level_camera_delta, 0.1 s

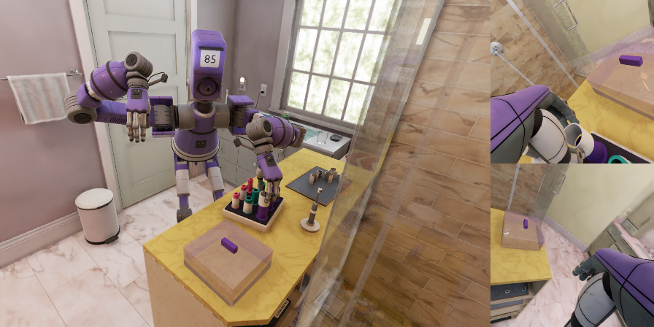R -314 332 807, 0 100 0, 17 0 -99, 96, tips 15 -12 123, 21 106 124, 4 106 125, -13 107 122. L 107 491 715, 0 100 0, -48 0 88, 32, tips 14 -24 124, 24 -71 125, 6 -72 125, -10 -43 55. Base. Camera 621, 4 47 88, 100 -8 0

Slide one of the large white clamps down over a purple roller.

R500500500 L500515500500500500485t501486497i499507499m501507498r500500500
